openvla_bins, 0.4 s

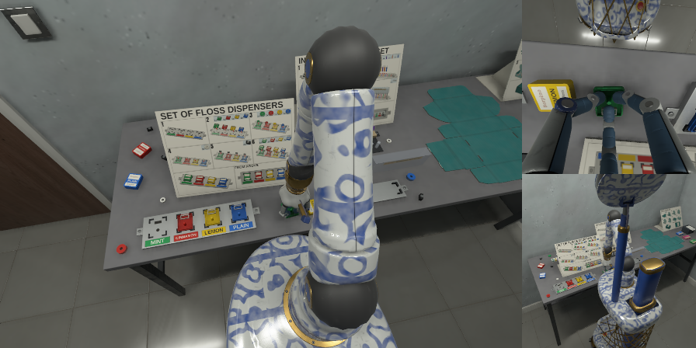R 100 116 856, 0 55 84, -97 -21 14, 14, tips 0 -15 147, 13 7 147, -13 7 147. Base. Head -10 57. Camera 801, 0 -55 -83

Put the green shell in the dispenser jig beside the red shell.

128 128 129 128 128 128 9 128 132 128 125 126 128 132 125 128 128 128 128 128 128
